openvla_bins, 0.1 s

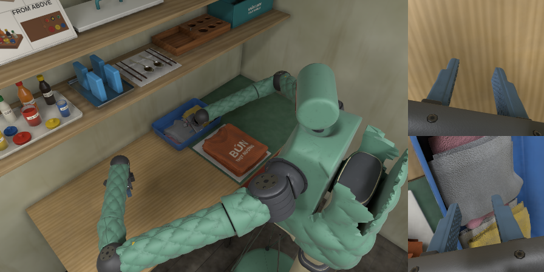R -94 -49 1894, -41 30 86, -58 -81 1, 39. L -383 277 1516, 0 70 71, -40 -65 65, 42. Base. Camera 1440, 0 -71 -71

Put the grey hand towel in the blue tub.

116 128 130 117 133 121 80 128 128 128 128 128 128 97 128 128 128
